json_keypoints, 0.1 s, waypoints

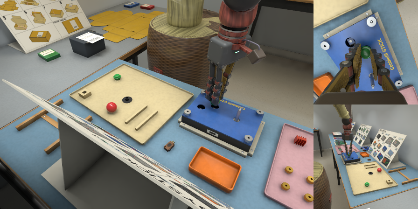R 324 386 86, 0 -1 -100, -98 21 0, 18. Camera 764 599 457, -51 -55 -66, -72 69 -1
{"arm": {"points": [324.6, 388.2, 205.7, 342.7, 382.4, 85.7, 305.4, 390.5, 85.8]}}

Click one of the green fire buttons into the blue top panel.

{"arm": {"points": [323.8, 389.1, 197.0, 338.3, 384.9, 77.0, 308.2, 391.4, 77.0]}}
